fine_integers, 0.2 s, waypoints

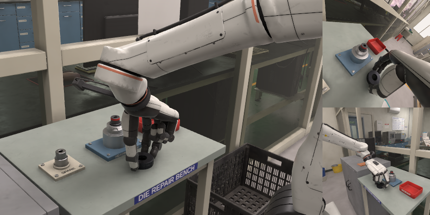R 460 -79 24, 1 0 -100, 18 -98 0, 53, tips 21 28 177, 34 102 178, 8 102 178, -14 61 80, -31 59 72. Camera -9 507 453, 54 -76 -37, -80 -59 4
46010,-7898,2380,31263,2897,97,5304,2117,2775,17672,3424,10236,17843,802,10183,17787,-1416,6128,7965,-3115,5939,7224

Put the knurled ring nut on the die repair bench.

46038,-7909,2985,31250,3008,89,5766,2114,2375,17674,3425,10681,17844,808,10630,17790,-1425,6047,8099,-3037,5838,7379
